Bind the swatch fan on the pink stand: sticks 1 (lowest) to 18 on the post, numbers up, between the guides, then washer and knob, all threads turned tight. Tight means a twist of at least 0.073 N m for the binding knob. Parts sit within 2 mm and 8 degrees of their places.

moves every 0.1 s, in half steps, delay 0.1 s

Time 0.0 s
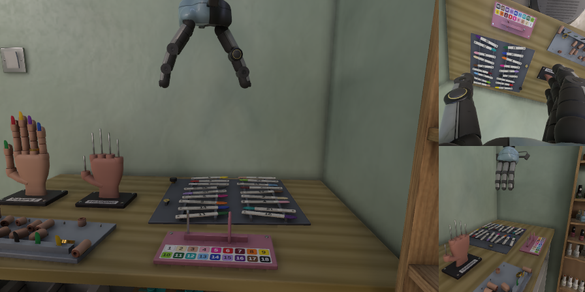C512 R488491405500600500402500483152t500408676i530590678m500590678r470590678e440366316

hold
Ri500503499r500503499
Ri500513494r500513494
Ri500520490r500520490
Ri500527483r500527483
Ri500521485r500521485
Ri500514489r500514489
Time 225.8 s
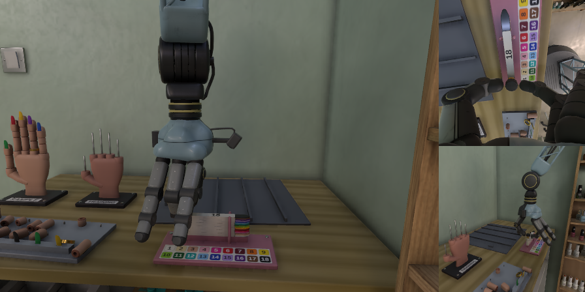C512 R480555373500600499483499401029t500472657i530625657m500525660r470621661e480391307

hold
hold
R500500498500514500500t500501501m500499500r500504496
R500500498500532500500t500505501m500495500
R500500500500560500500
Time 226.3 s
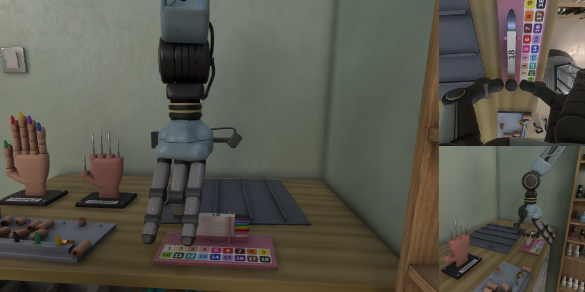C512 R480555372500600499485499401028t500473658i530625657m500524660r470620661e480392306

R500500502500582500500t500505500m500495500
R500498502500596500500t500499500m500495500
R500500500500600500500t500499499m500498499
R502500500500604498500t500501498i500497502m500495497r500503498
R502500502500606498500t500505497i500493506m500492495r500498501
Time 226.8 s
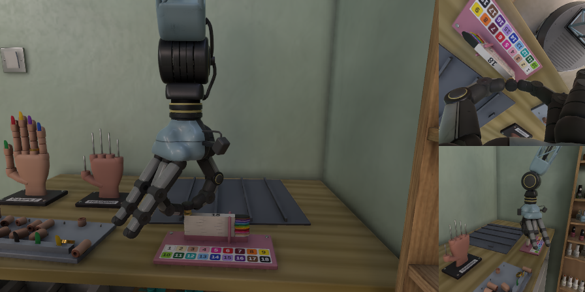C512 R480555373500600500419499441021t500475658i530624657m500520660r470620661e473387314

R502498502500610498500i500493506m500491495r500494505
R504498502500612500500t500505498i500492506m500490495r500492506
R504498502500612500500i500492506r500492506
R504498502500610500500i500492506r500492506
R504498502498610500500i500492505r500492505
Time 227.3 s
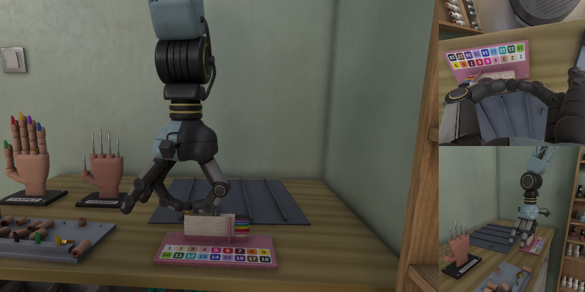C512 R480556373500600500407500536018t500478657i530613666m500520660r470612667e463382325

R504498500498610500500i500492505
R504498500500612500500i500493504r500498501
R504498500500612500500i500492504r500496502
R504498500500612500500r500495502
R504498498498612500500i500494503m500489495
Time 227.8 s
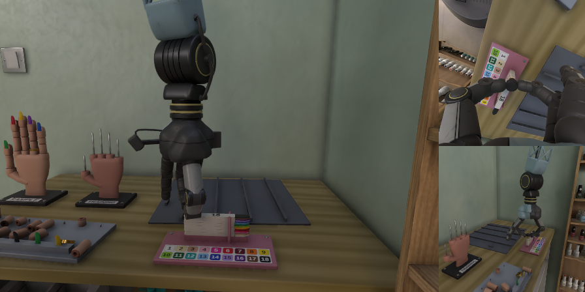C512 R481556373500600500480500598018t500478657i530601673m500519660r470604672e454380335

R504498498498610500500i500495502r500495502
R504498498498610500500r500494503
R504498496500602500500
R502498496500586500500
R502498496500562500500
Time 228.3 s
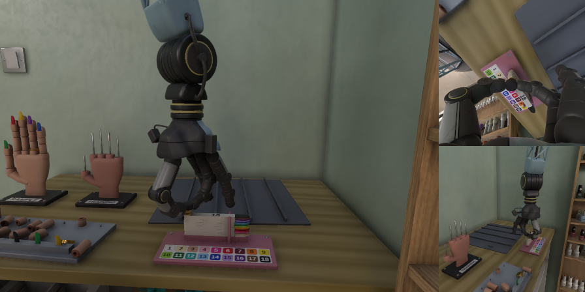C512 R481555373500600500569500573018t500477657i530595676m500518660r470595676e445380344

R502498496500536500500
R502498496500518500500
hold
hold
R500500500500500500500
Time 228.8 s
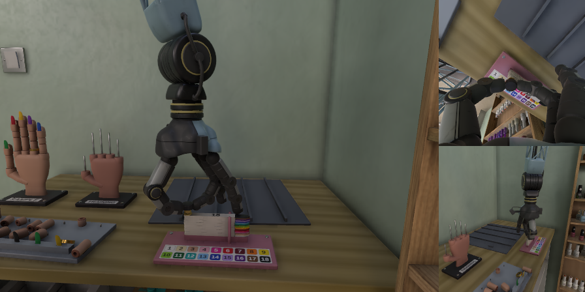C512 R481555373500600500585500553018t500477657i530595676m500518660r470595677e442380347

hold
hold
hold
R500500500500500500500
hold
hold
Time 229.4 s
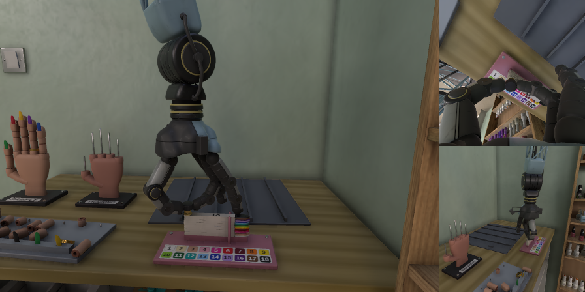C512 R481555373501600500585500552018t500476657i530595676m500518660r470595677e442380348

Rt500506498m500492496
Rt500505498
R500498498500498500500t500503499m500496498
R500498494500496502500t500499500m500499500
R500498494500494502500m500501500
R500498496500494500500t500499500
R500500496500494500500t500499500m500500499
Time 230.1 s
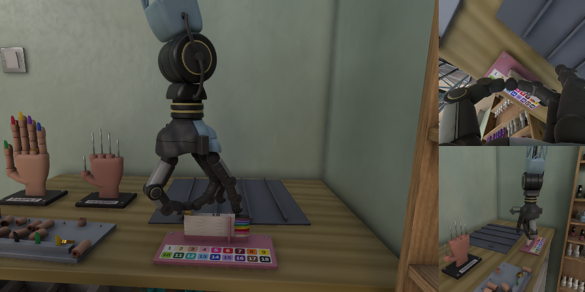C512 R481555373500600500584500555021t500475658i530595676m500520661r470595677e442380347

R500500498500490500500t500498500m500501499
R502500498500468500500t500496500m500503499
R500500500500434500500t500497500m500503499
R498500500500406500500t500499500i500507497m500503500r500507497
R500500500500390502500i500516491m500502500r500517491
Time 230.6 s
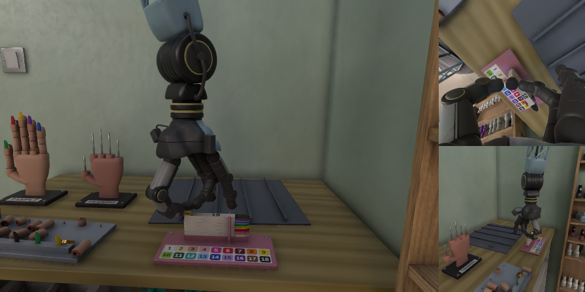C512 R481555372500600500561500579027t500473657i530595676m500523659r470595676e445379345

R500500500500384502500i500517490r500518489
R502500500500382502500i500516490r500515490
R500500502502382500500i500512491r500514490
R500500502502382500500i500510492r500511491
R500500500500384500500i500508494r500507494
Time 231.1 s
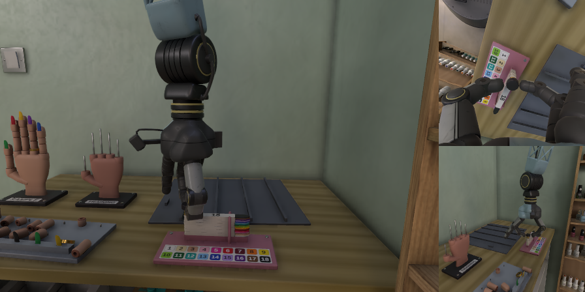C512 R481555373500600500451500587028t500473657i530619661m500524660r470621660e455380333

R500500502500384502500
R500500502500382502500
R500500500500382500500r500501499
R498500500500384500500
R498500500500386502500
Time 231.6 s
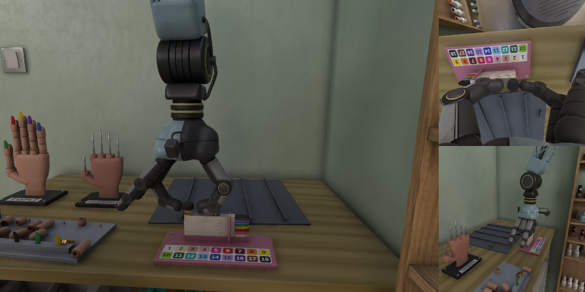C512 R481556373500600499400500510028t500473657i530625657m500525660r470624657e463382325

R500500498500388502500
R500500498502392502500
R496500500502394500500
R498498500500398500500
R498500500500402500500e538526458
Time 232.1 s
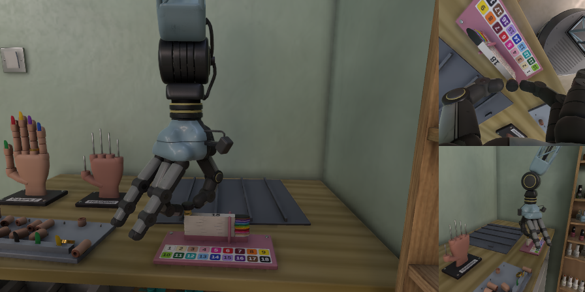C512 R480555373500600500445500417028t500473657i530625657m500525660r470624657e475388312

R500500500500416502500
R500500498500434502500
R498500500500462500500
hold
hold
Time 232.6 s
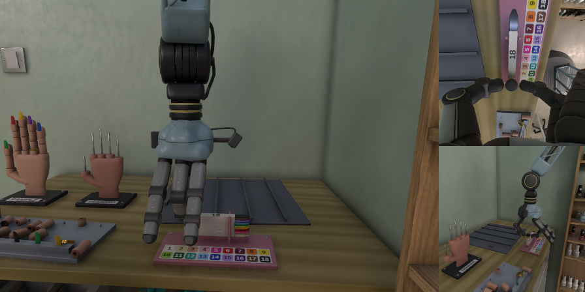C512 R480555373500600499491499400028t500473657i530625657m500525660r470624657e481392306

hold
R500500500500514500500t500503500m500497500
R500500498500530500500t500505500m500495500
R500498500500558500500
R500500500500584500500t500504500m500495500
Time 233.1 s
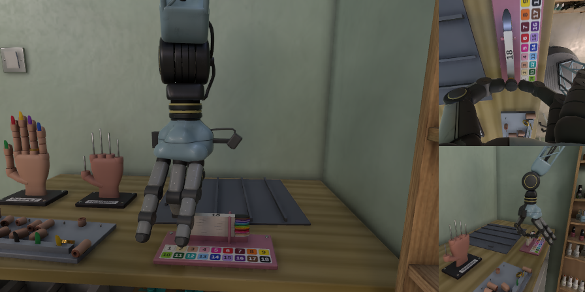C512 R480556373500600500476500403022t500476657i530625657m500521660r470624657e480391307

R500500500500598498500t500498500m500495500
R500500500500600498500t500500499m500498499r500499501
R502500502500602500500t500502498i500496503m500495497r500495505
R502500502500606500500t500505497i500492507m500492495r500493506
R504500502500610500500t500505498i500493506r500493506
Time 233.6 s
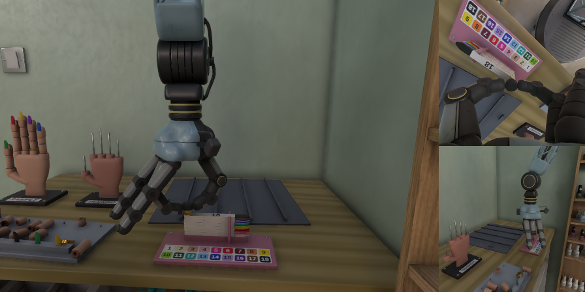C512 R480556373500600500410500457020t500476657i530622660m500520660r470622659e471385317

R504498502500612498500t500505499i500492506m500490496r500492506
R504498502500612500500i500492506r500492506
R504498500500610500500i500492505r500492506
R504498500498610500500i500492505r500492505
R502498500498612500500i500493505r500493505
